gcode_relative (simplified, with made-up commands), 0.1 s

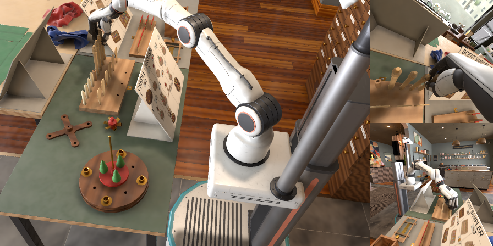R 738 -530 135, 1 0 -100, 93 -38 1, 0, tips 24 60 175, 31 83 176, 5 79 172, -14 57 93, -31 56 85. Base. Camera 286 770 1059, 1 -68 -74, -99 -10 9

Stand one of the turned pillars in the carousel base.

G91 G1 X0.2 Y0.4 Z8.6 A-0.6 B-0.1 C0.0 S0.0
